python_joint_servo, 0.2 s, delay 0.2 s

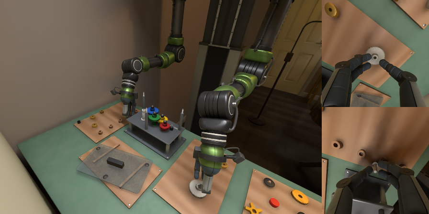R joints 1 -10 104 20 -59 148, 458 -196 29, 0 0 -100, -90 -44 0, 11, tips 0 -14 146, 12 14 146, -12 13 146. L joints -3 6 90 -23 -63 -143, 563 231 48, -1 0 -100, 87 49 -1, 17, tips 0 18 145, 12 -17 147, -12 -17 146. Torso joints 728. Base. Camera 853 271 459, -69 -49 -53, -61 79 6
right.servo_j([0.018, -0.180, 1.816, 0.344, -1.024, 2.584])
right.gripper.move(0.011)
right.move_thumb(0.000, -0.014, 0.146)
right.move_index(0.012, 0.014, 0.146)
right.move_middle(-0.012, 0.013, 0.146)
left.servo_j([-0.055, 0.108, 1.565, -0.394, -1.094, -2.502])
left.gripper.move(0.017)
left.move_thumb(0.000, 0.018, 0.145)
left.move_index(0.012, -0.017, 0.147)
left.move_middle(-0.012, -0.017, 0.146)
torso.move(0.728)
base.move(0.000, 0.000, 0.000)

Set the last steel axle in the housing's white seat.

right.servo_j([0.019, -0.181, 1.811, 0.350, -1.020, 2.580])
right.gripper.move(0.000)
right.move_thumb(0.000, -0.006, 0.146)
right.move_index(0.012, 0.006, 0.147)
right.move_middle(-0.012, 0.007, 0.146)
left.servo_j([-0.055, 0.107, 1.566, -0.393, -1.095, -2.502])
left.move_thumb(0.000, 0.017, 0.145)
